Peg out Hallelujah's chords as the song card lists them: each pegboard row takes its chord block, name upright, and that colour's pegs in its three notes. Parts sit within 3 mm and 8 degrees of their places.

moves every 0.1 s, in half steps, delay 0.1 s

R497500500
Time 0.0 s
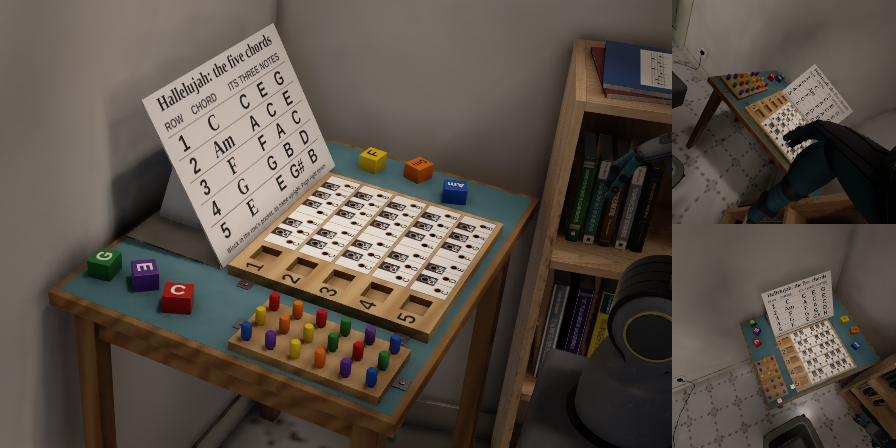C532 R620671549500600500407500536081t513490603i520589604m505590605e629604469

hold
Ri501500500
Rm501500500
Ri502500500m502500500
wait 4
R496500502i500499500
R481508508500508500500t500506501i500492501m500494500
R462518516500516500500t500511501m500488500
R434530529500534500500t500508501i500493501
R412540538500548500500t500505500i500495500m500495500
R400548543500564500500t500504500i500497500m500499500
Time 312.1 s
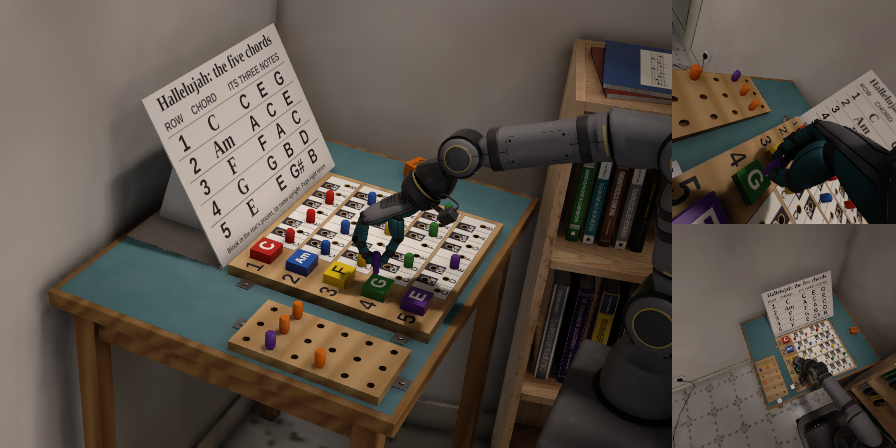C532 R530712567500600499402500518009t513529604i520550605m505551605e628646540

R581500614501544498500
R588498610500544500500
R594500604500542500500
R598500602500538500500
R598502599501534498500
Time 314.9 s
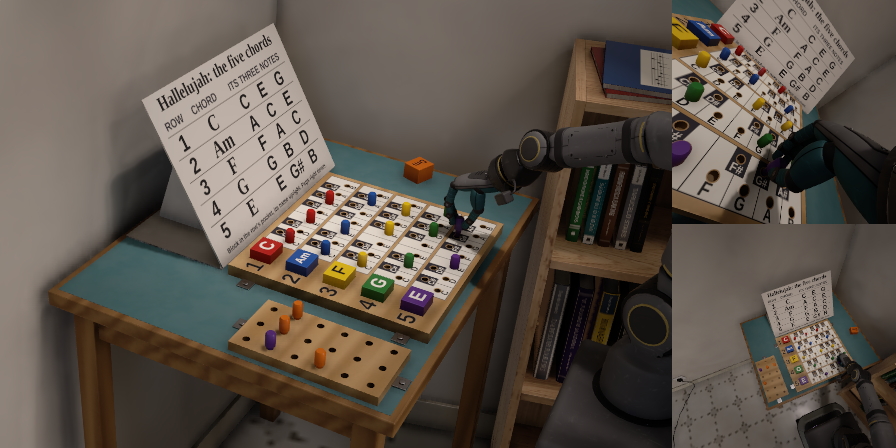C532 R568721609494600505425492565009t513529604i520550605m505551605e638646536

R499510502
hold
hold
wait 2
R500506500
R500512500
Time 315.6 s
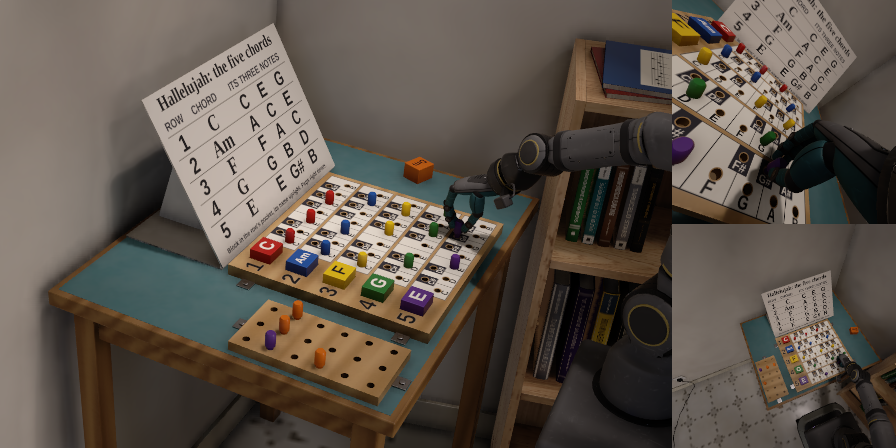C532 R568722609494600505425492565009t513529604i520550605m505551605e637646536

R500514500t500508497i500495498m500495498
R499512502t500506499i500496499m500496499
Rt500502500i500499500m500499500
R499502502t501500500i499501500m500501500
Rt500499500i499502500m500502500
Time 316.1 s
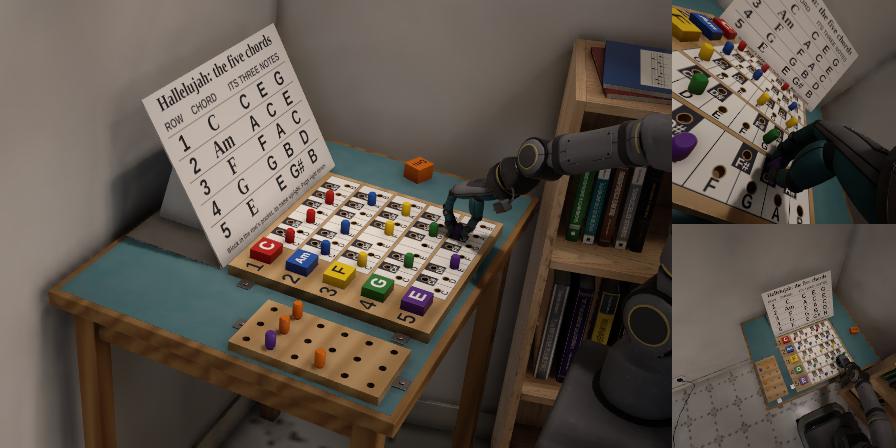C532 R568724609494600505425492565010t512528604i520550605m505551605e637646537

R500494500t500498500i500503500m500502500
R498480499t500498500i500503500m500503500
R494462494t500494500i500506500m500505500
R474454474500494500500
R450458448500486500500t500495500e501500477
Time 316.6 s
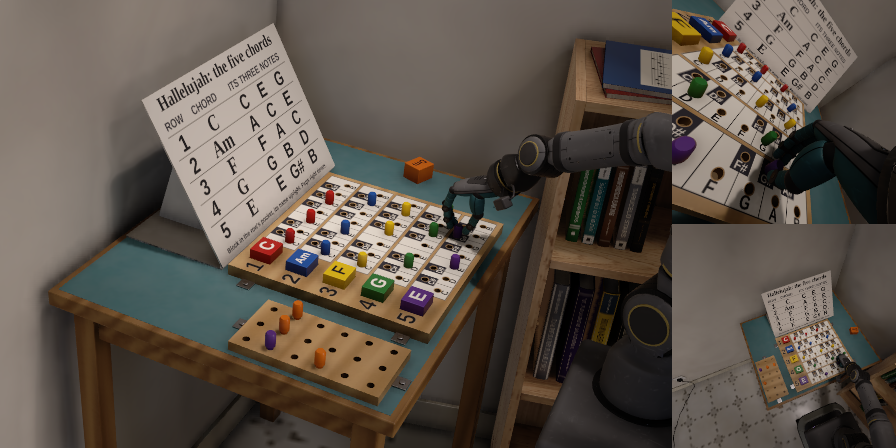C532 R567722609493600505425492565017t512525605i520555605m505555605e638646536

R426472423499476497500
R413484410498470496500
R407494401496464495500
R406498398496460495500
R406500398496458495500
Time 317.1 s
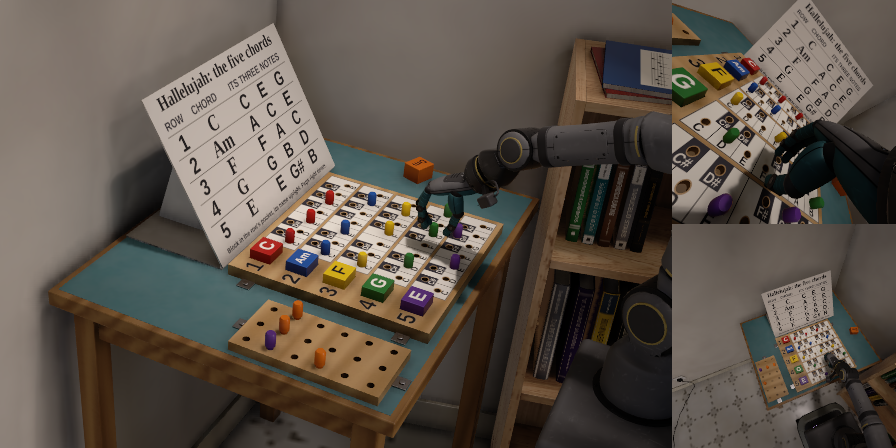C532 R554716595495600504415494553025t512521604i520558605m505558605e636646534

R406498398498456496500
R405498397498456496500
R405500397498458496500
R403500399498462496500
R405500400498466496500
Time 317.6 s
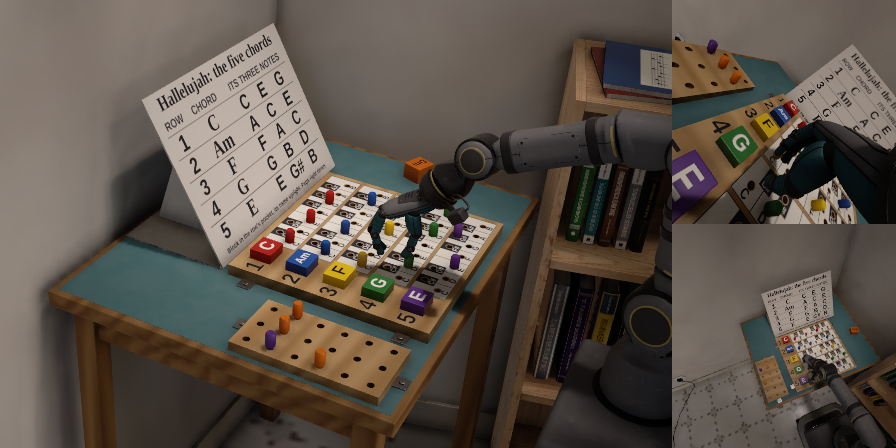C532 R534716574498600501403498526025t512521604i520558605m505558605e629646539

R406500398498472499500
R406500398498478499500
R406500398
R406498398
R406498398
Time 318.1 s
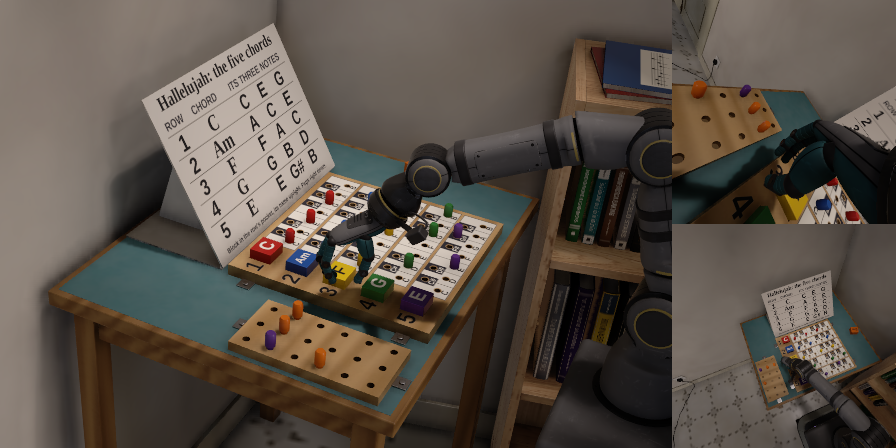C532 R513716552501600500400501507025t512521604i520558605m505558605e613650545

R408500400
R410502403
R417504410
R436510430
R455516452
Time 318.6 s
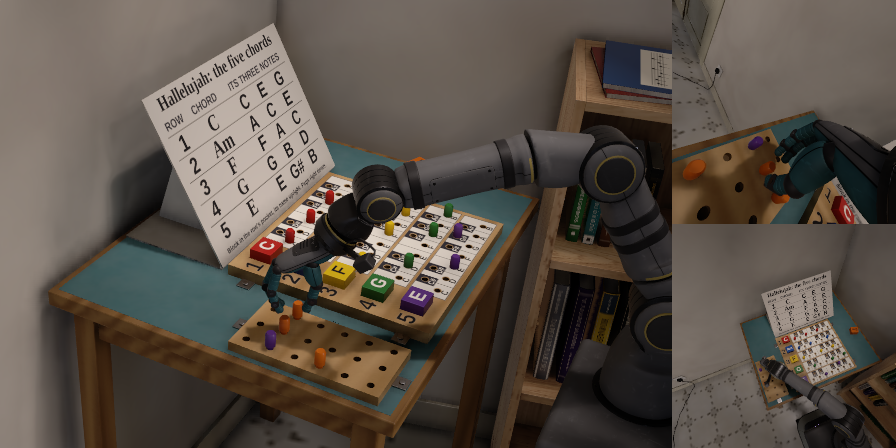C532 R496716534501600500400501506025t512521604i520558605m505558605e599656543

R476514475
hold
R497504498
hold
hold
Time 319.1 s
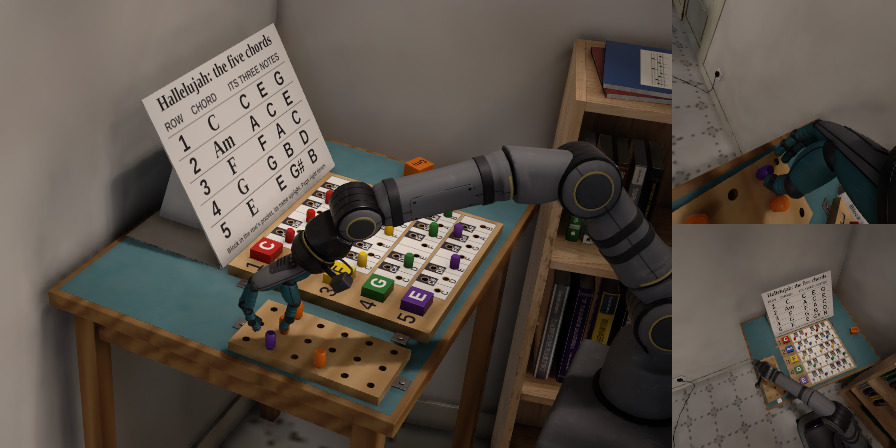C532 R490718527500600500400500506025t512521605i520558605m505558605e593660541

hold
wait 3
R502498504
hold
hold
hold
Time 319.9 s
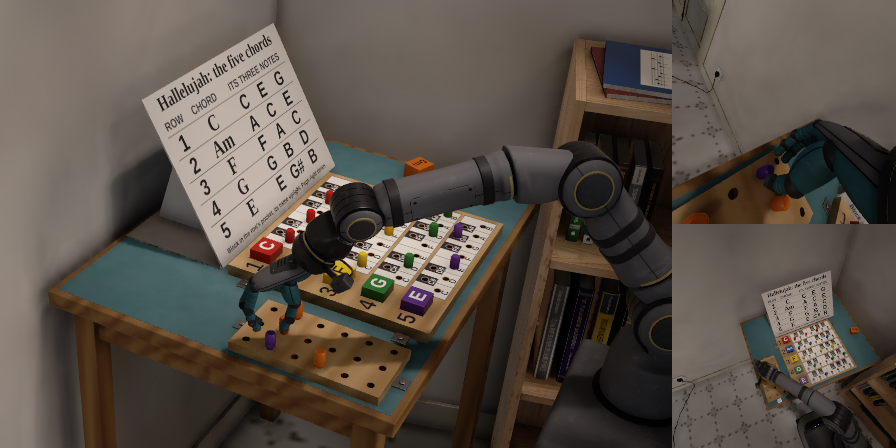C532 R490719528500600500400500506025t512521604i520558605m505558605e593660541

R501512503
R501522503t500504500i500497500m500497500
R501530503t500506500i500495500m500495500
R501526503
R502520501t500505500i500495500m500495500
Rt500501500i500499500m500499500
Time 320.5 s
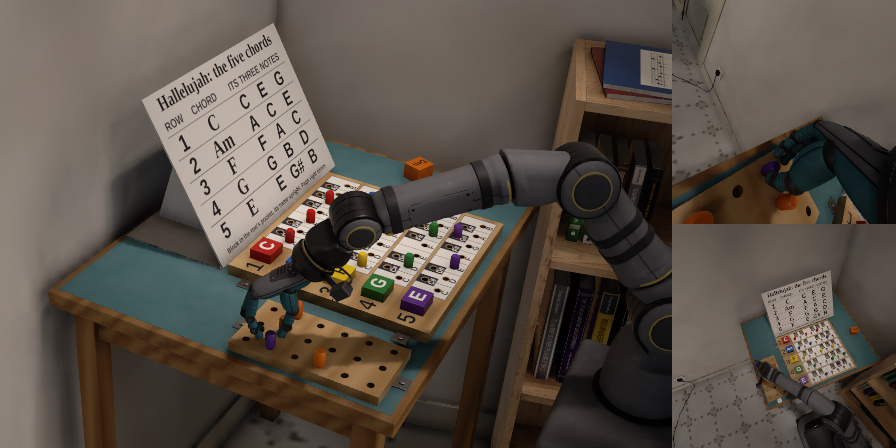C532 R490723528500600500400500506017t512525605i520554605m505554605e593660541

Rt501504499i500498499m500498499
Rt501509497i500495498m500496498
Rt501511496i500494498m500495498
R501496503t501510497
R501490503t501508498i499495499
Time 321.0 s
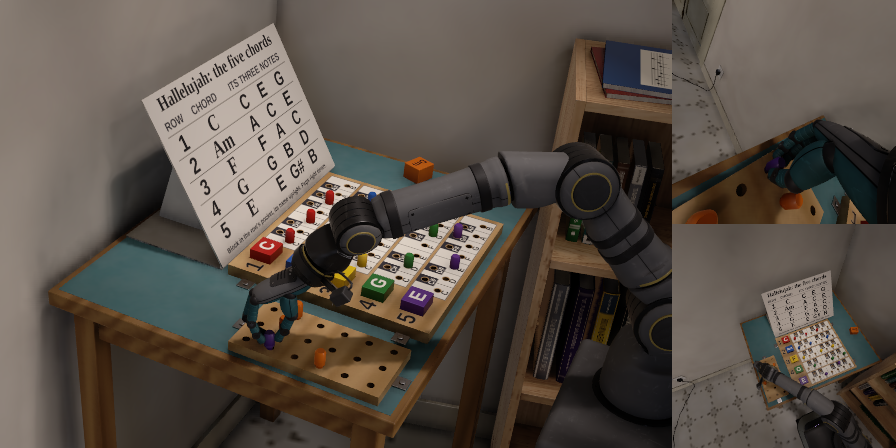C532 R490724528500600500400500506010t513529604i520552605m506551604e593661541

R501480503
R502462504
R508444510
R530438534500504500500
R556444560500510500500
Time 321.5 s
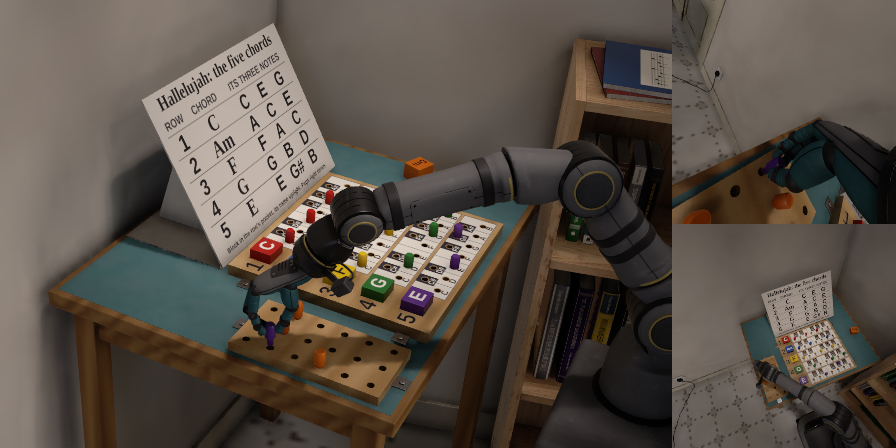C532 R491719528500600500400500506009t513529604i520551605m506551604e594660541

R579462585500516500500
R593480599501520498500
R599492605501522498500
R600498606499524497500
R602500607498526499500
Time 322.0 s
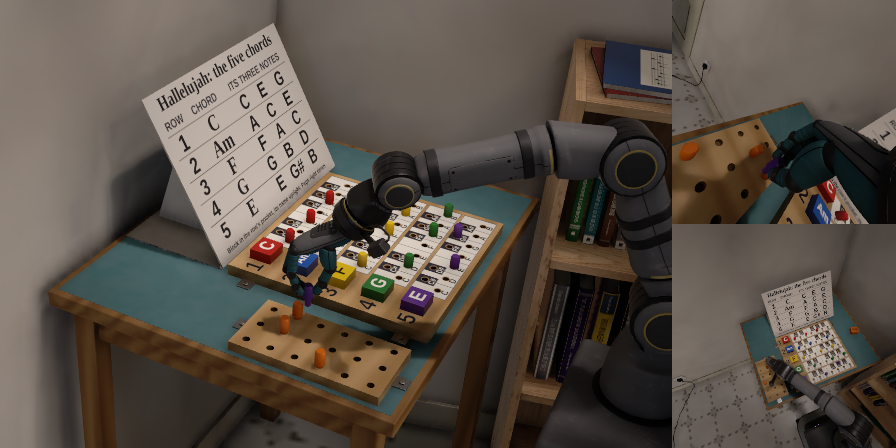C532 R508712545500600500402499518009t513529604i520551605m506551604e613649543

R602500607498528499500
R601500609501530498500
R601500609501532498500
R599500608501532498500
R600500606501532498500
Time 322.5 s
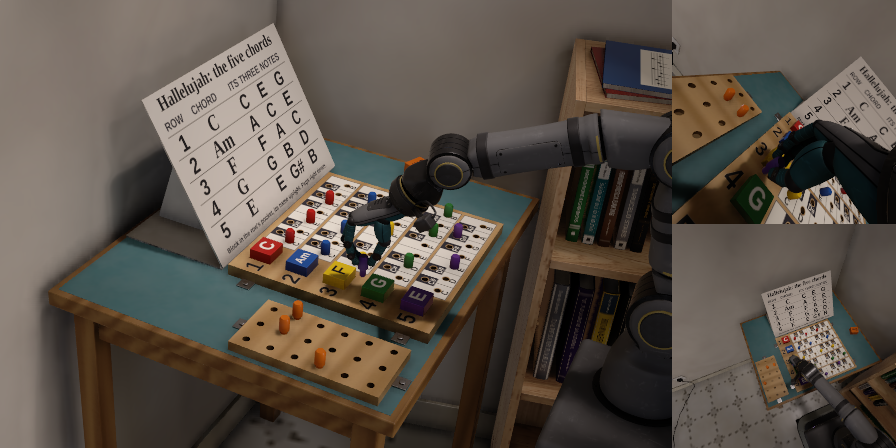C532 R526712565499600500406500535009t513529604i520551605m506551604e626646540

R600500606501532498500
R600500606499532497500
R600500606498530499500
R600500606500530500500
R599500608500528500500
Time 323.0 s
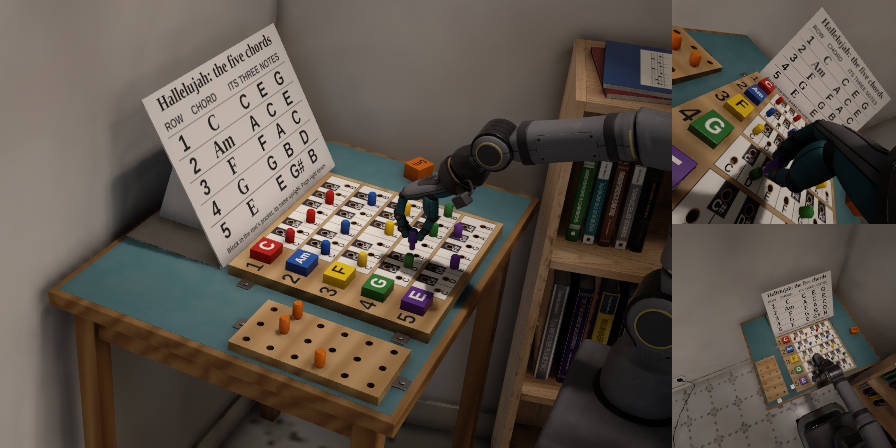C532 R547712586500600500417500555009t513529604i520551605m506551604e637646536

R599500608501528498500
R599500608501526498500
R600502606501522498500
R597510601501520498500
R586522592501516498500
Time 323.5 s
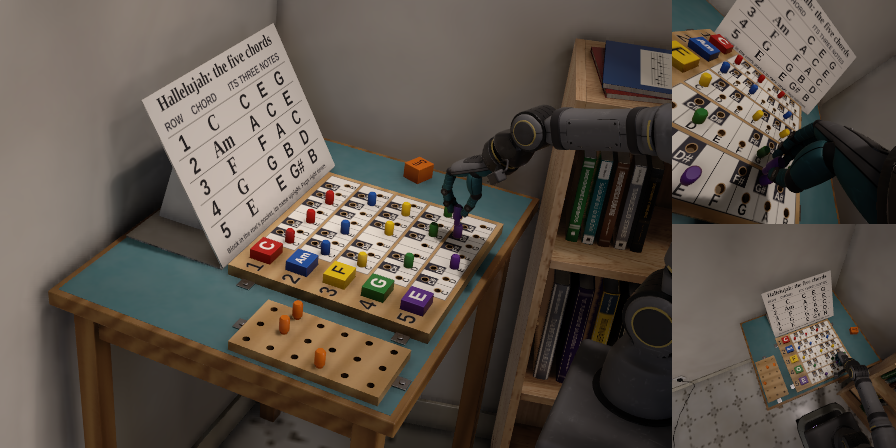C532 R568712607499600500428500570009t513529604i520551605m506551604e641646535

R562536566501512498500t501509497i499494498
R536544540
R515536517
hold
R501508503
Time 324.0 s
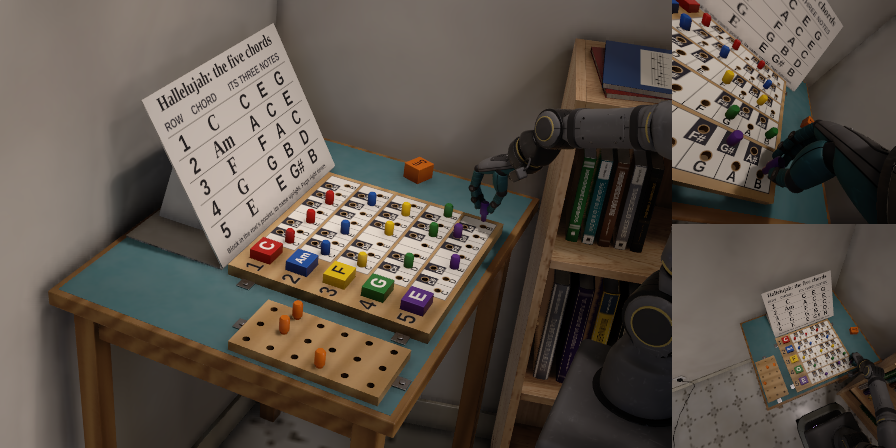C532 R580719619500600500434500575009t513529604i520551605m506551604e638646539

hold
hold
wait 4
R498502499
hold
hold
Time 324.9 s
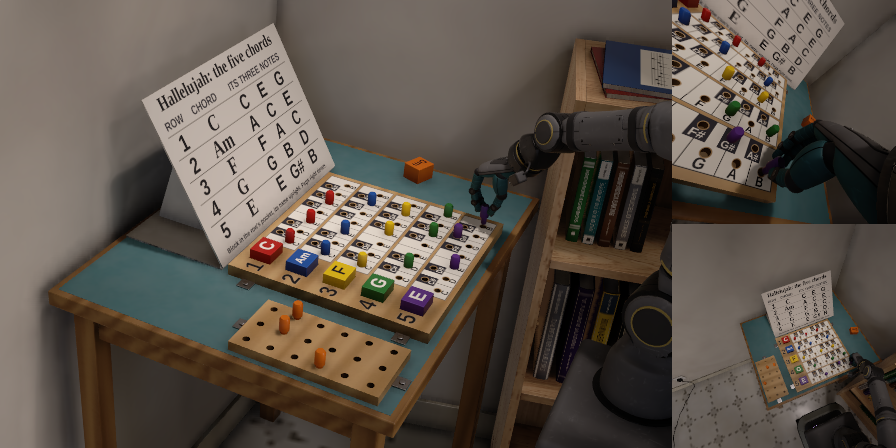C532 R580719619500600500434500575009t513529604i520551605m506551604e638646539

hold
R498502499
R498504499
R501508498
R500510500
R500512500
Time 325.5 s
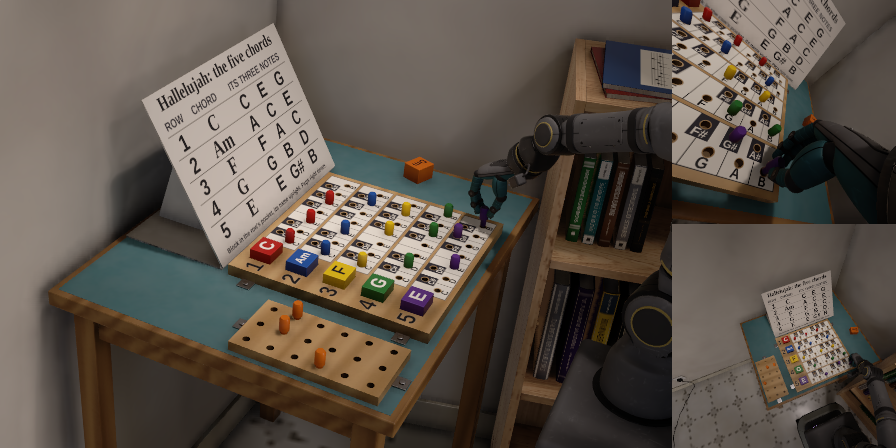C532 R580720619500600500434500575009t513529604i520551605m506551604e638646539

R499512502
hold
R500506500
hold
R500502500
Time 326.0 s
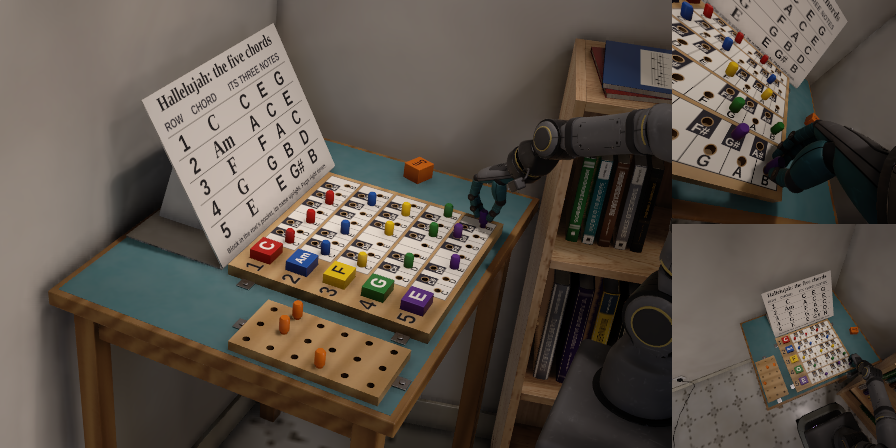C532 R580722619500600500434500575009t513529604i520551605m506551604e638646540

hold
hold
R500506500501500506500
R503512499503500509500
R503514499
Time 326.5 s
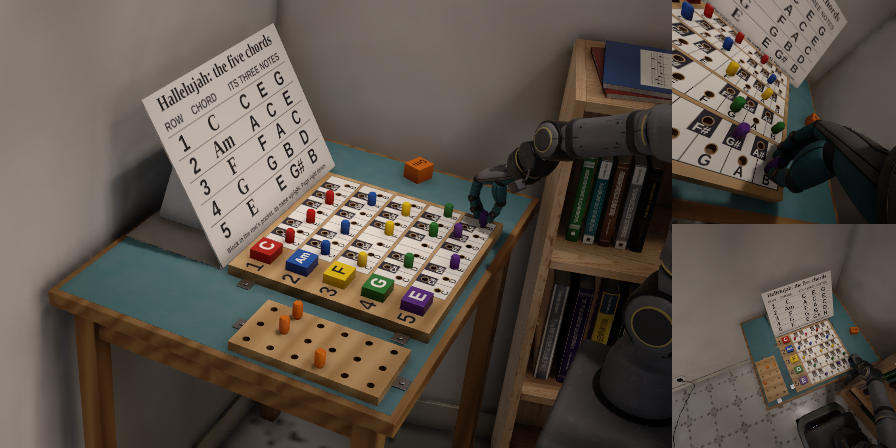C532 R580723619499600501434499575009t513529604i520551605m506551604e638646540

R502510501t501506498i499495498m500497499
R500506500501500503500t500502500i500498500m500499500
R500502500t500499500i500501500m500501500
R500500500t500499500i500502500m500502500
Rt500498500i500502500m500502500
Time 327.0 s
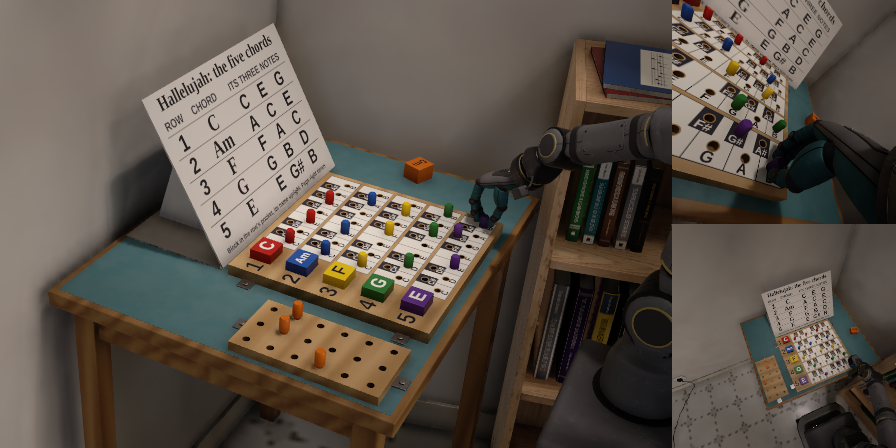C532 R581724619496600502434496575011t512528604i520552605m506551604e639646539

Rt500498500i500503500m500503500
Rt500494500i500505500m500505500
hold
Rt500495500m500504500
hold
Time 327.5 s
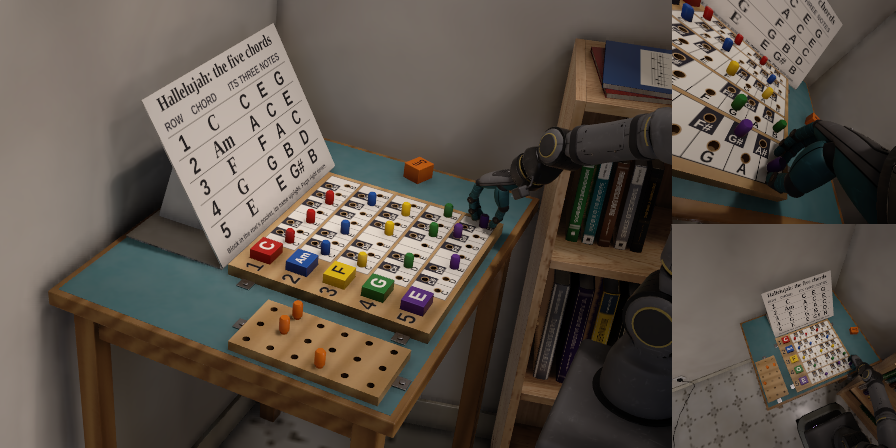C532 R581724619495600502434496575022t512522604i520557605m506557604e639646539

hold
Rm500501501
R499496502t501499500
R499480502
R500462500t501496500i500503500m500503500
R498434499t500491500i500509500m500508500
R495412497t500488500i500512500m500511500
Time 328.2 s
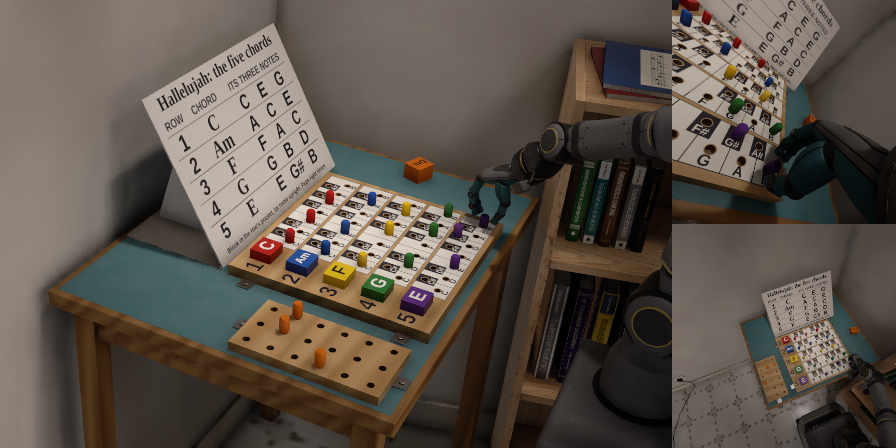C532 R580721619495600502434495575029t513519604i520559605m506560605e639646539

R488392492
R478384486
R461390472
R444406458
R424438444
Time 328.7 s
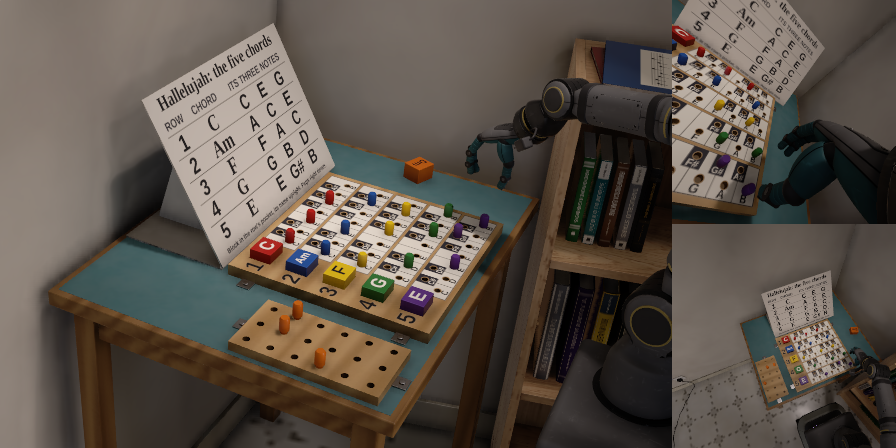C532 R576700616495600502434495575050t513508604i520570605m506570605e643646534

R416466435
R419486438
R431496448
R455500466
R475500484
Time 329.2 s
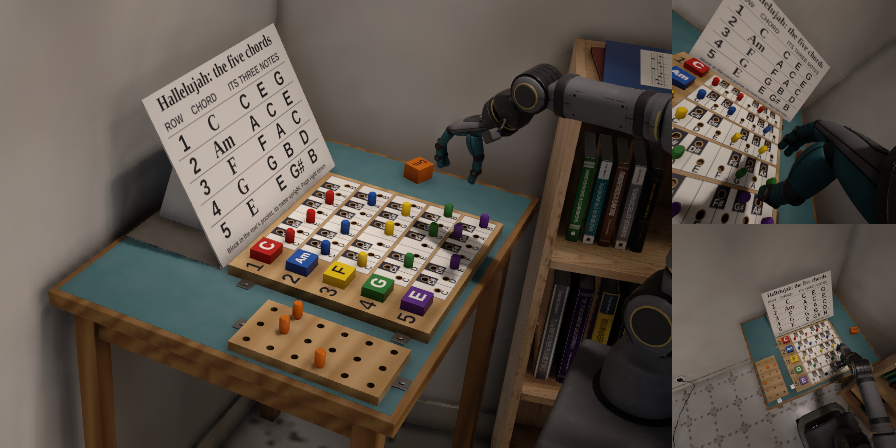C532 R560693604496600502434496575050t513508604i520570605m506570605e640646533

hold
hold
hold
hold
hold
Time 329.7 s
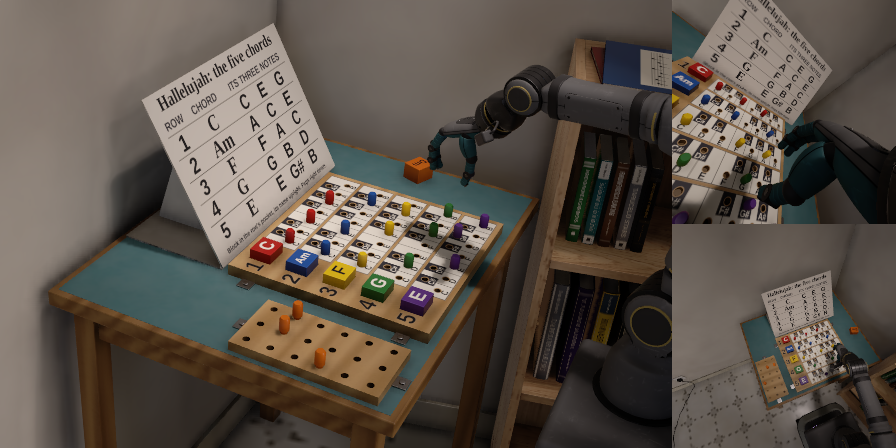C532 R559693603496600502434496575050t513508604i520570605m506570605e640646533

hold
hold
R500500500
hold
hold
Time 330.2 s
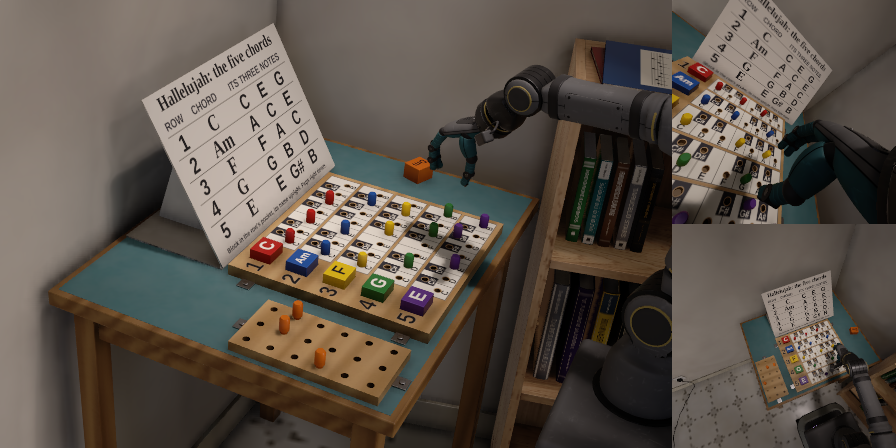C532 R559693603495600502434496575050t513508604i520570605m506570605e640646533

done
